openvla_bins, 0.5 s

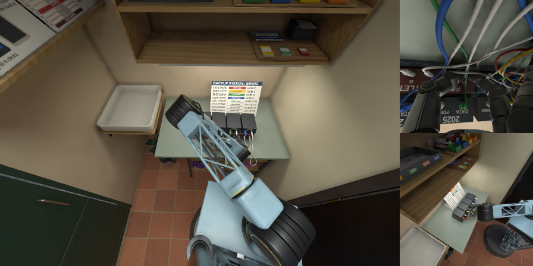R 230 48 1113, -8 -27 96, -100 5 -6, 3, tips 0 -17 174, 30 125 157, 0 9 177, -30 121 159. Base. Camera 1000, 0 -55 -83

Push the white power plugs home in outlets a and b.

128 129 129 128 128 127 9 128 135 132 128 128 128 128 143 133 128 127 129 128 128 128
